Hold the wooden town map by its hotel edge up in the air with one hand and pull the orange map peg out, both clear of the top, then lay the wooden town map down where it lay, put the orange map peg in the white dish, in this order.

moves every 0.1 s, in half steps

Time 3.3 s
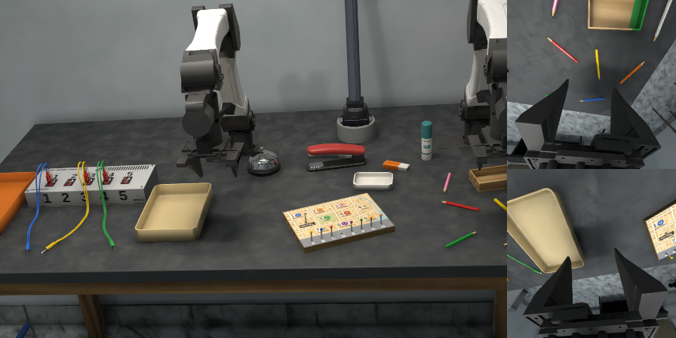C528 R459692607501600501599499487075 L604693588499600501599501488075

hold
R504504489498502497500 L483500501494494499500
R513512470493506490500 L456500501487484500500
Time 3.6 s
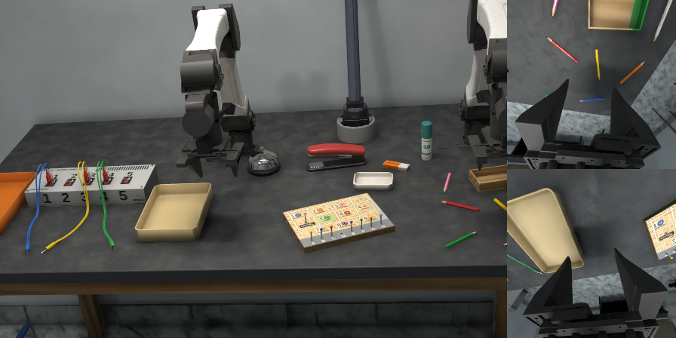C528 R459692606501600501599499487075 L604694588499600501599501488075

R522518453489508486500 L422502509482478499500
R530522440487510480496 L388500518477474500500
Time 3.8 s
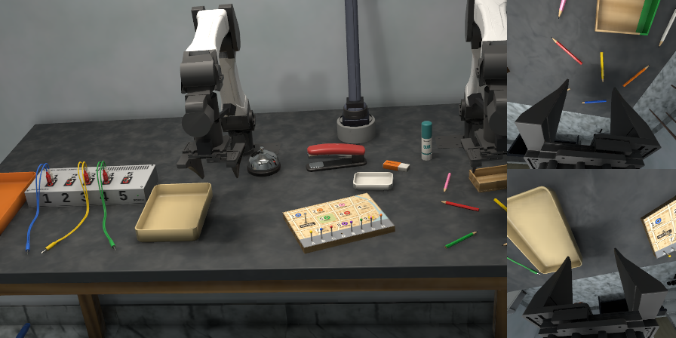C528 R460693605504600500599496486075 L599695590500600500600500492075

R535522431485512477500 L364496523474472499500
R537522427481512475500 L353498524473470501500
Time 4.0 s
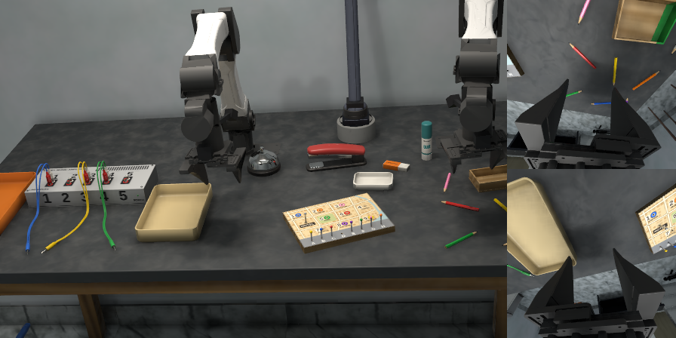C528 R462695601508600497598491484071 L588695592500600495600500495075

R539518425481514475500 L351508525474468499500
R539516425479514473500 L351520523479468499500
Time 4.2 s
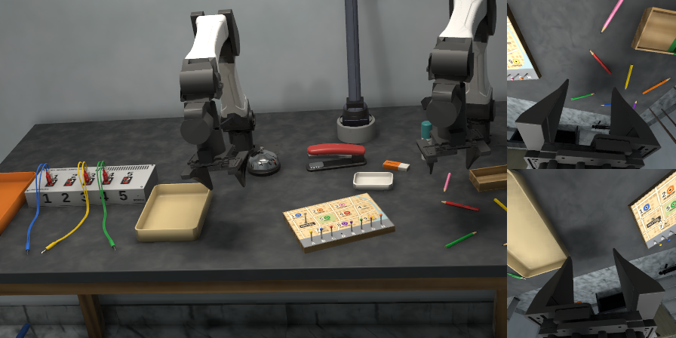C528 R464696597513599493597486482071 L577696595500600491600500498075

R538518421481514472500 L353524521479466499500
R540518417480514470496 L353524519480466500500
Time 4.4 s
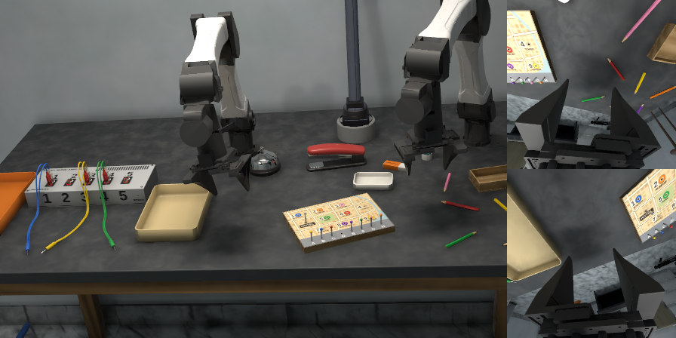C528 R466696592519598489596480481071 L566697598500599486600500503075

R542520410479514469500 L353528521482466499500
R544520406476514465494 L351532523483468498500
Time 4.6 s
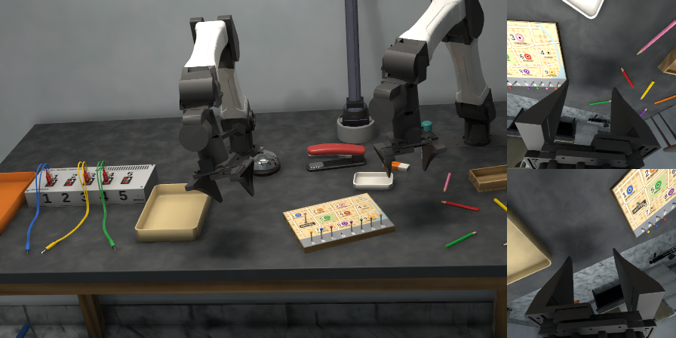C528 R469698587524596484594473479071 L555699601502599484600499508075

R546518402475516464500 L357530526482470496500
R548518401475516464500 L372530530484472495500
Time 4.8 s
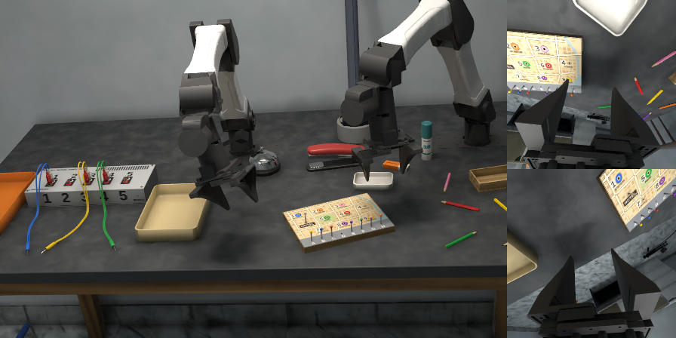C528 R472699582530593479591465478065 L544701604503598480599500511075

R546518402476516465500 L386532529485472494500
R544518406476514465495 L395536524485472494500
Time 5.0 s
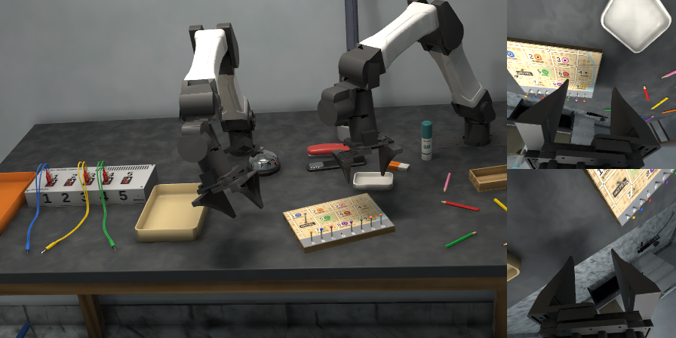C528 R474701576536590474588458477060 L534703607503597477599500515075

R542516413479512469500 L403540521487474492500
R538516421481512472500 L409546519487476492500
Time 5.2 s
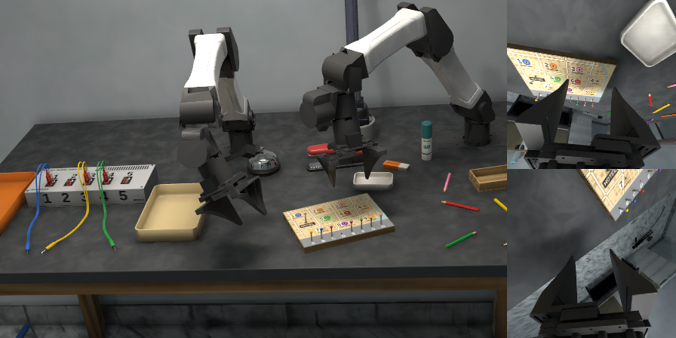C528 R477702572541586469584452476060 L526705609505597474598500520075

R533516435485510477500 L419548519488480494500
R529516445487508480500 L430548520490484493500
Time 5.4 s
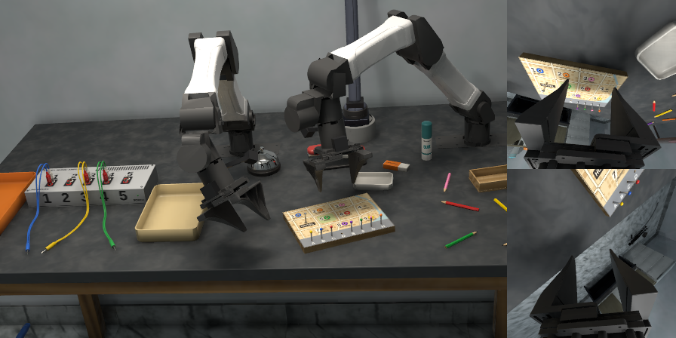C528 R478703568544583466581447476060 L519708611506596472597501523075

R524516459492506483500 L449540516
R519516473 L466528508495492494500
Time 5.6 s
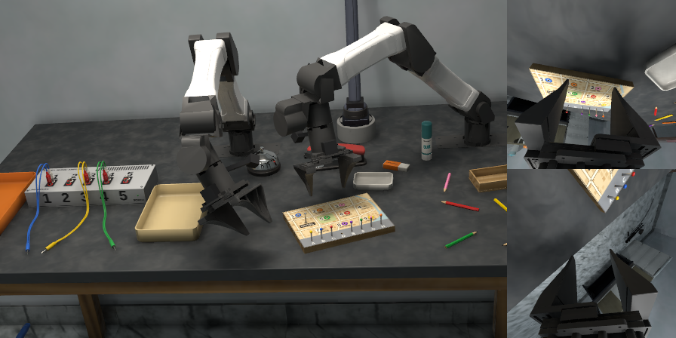C528 R479704565546581463580444476060 L515711612507595471597501525075

L484516502496494495500
hold
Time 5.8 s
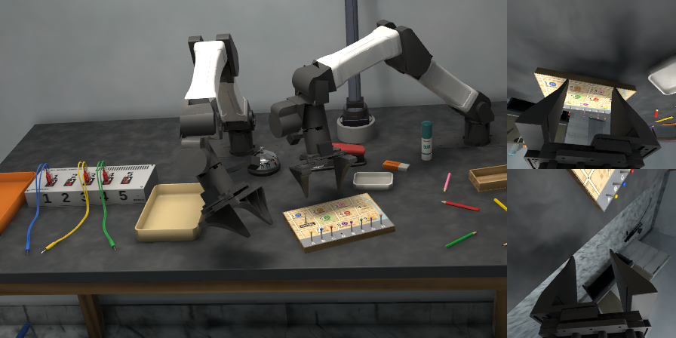C528 R480704565546580462579443476060 L513711613507595470597501525075

R511512494
hold
